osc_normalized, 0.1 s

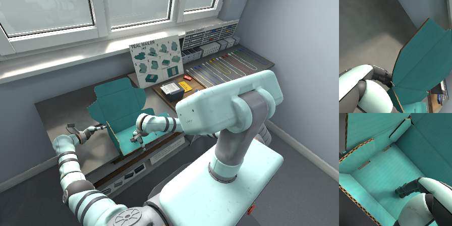R 432 -4 754, -39 6 -92, 92 -5 -39, 81, tips 12 -11 103, 18 88 105, 4 90 105. L 612 90 792, -30 -94 15, -68 32 66, 74, tips 13 4 105, 18 -82 105, 3 -82 105. Base. Camera 58 243 1537, 44 -50 -75, -63 -76 14

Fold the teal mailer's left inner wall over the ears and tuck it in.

[0.017, -0.002, -0.004, -0.002, 0.010, -0.007, -0.83, 0.000, 0.038, 0.000, 0.000, -0.037, 0.000, -0.006, -0.087, 0.012, -0.029, -0.003, 0.004, 0.009, -0.018, -0.002, -0.82, 0.000, 0.000, 0.000, 0.000, 0.000, 0.000, 0.000, 0.000, 0.000, 0.000, 0.000, 0.000]
